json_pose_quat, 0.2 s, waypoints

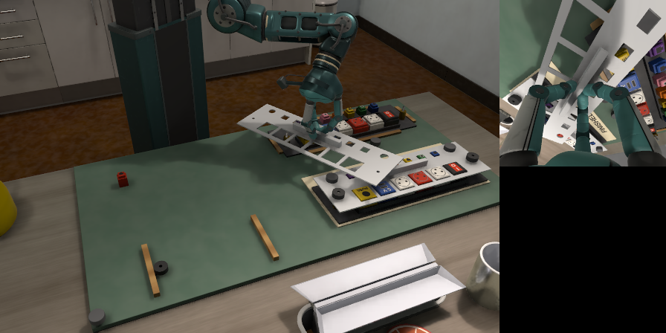R 361 69 857, 5 -3 -100, 5 100 -3, 8, tips 0 -19 152, 7 4 149, -8 4 148. Base. Camera 827 -754 1457, -51 61 -61, 77 64 -1
{"arm": {"position": [0.361, 0.069, 0.857], "rotation": [0.026, 0.024, 0.999, -0.016], "gripper": 0.008, "thumb": [0.000, -0.019, 0.152], "index": [0.007, 0.004, 0.149], "middle": [-0.008, 0.004, 0.148]}, "base": [0.000, 0.000, 0.000]}

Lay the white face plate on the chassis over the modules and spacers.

{"arm": {"position": [0.353, 0.115, 0.857], "rotation": [0.028, -0.089, 0.995, -0.014], "gripper": 0.000, "thumb": [0.000, -0.003, 0.145], "index": [-0.004, -0.002, 0.141], "middle": [0.002, -0.001, 0.142]}}
